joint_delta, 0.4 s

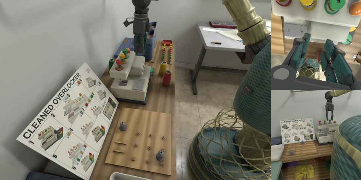R joints 142 27 42 93 -45 -75 57, 760 -152 273, 0 -1 -100, -28 -96 1, 35. Torso joints 470. Base. Camera 750 582 617, 4 -75 -66, -100 -5 0

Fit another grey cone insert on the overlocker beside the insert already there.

R471429533502521537535500 B500500500
